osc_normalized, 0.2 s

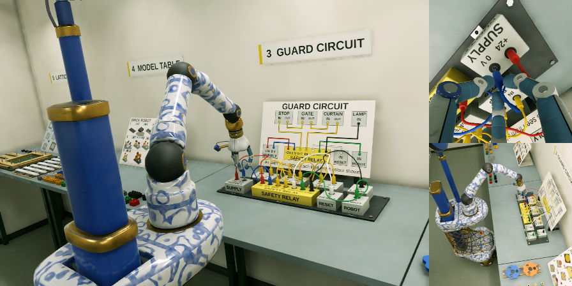R 617 157 851, 20 5 -98, 94 27 21, 16, tips 0 -18 146, 14 5 147, -15 4 146. Base. Camera -554 -710 1322, 74 63 -24, 63 -77 -12

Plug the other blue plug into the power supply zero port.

[-0.002, -0.001, 0.007, -0.003, 0.026, 0.000, 0.70, 0.000, 0.000, 0.000, 0.010, 0.013, -0.003, -0.007, 0.017, 0.003, 0.000, 0.000, 0.000]
